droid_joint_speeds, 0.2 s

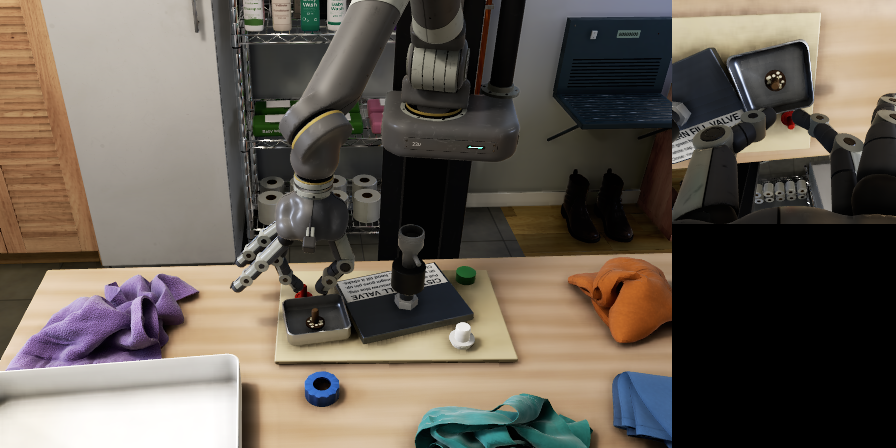R joints 8 34 -14 98 -8 56 47, 596 -199 79, 0 -5 -100, 5 -100 5, 19, tips 0 -22 175, 30 114 166, 0 20 178, -30 120 161. Torso joints 694. Camera 1445 -56 749, -83 -10 -54, -12 99 1

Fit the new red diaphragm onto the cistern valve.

[0.28, -0.22, 0.19, 0.40, -0.05, -0.31, -0.90, 0.87, 0.000, 0.000, 0.000, 0.000, 0.005, -0.005, 0.000, 0.000, 0.000, 0.000, 0.005, -0.004, 0.000]
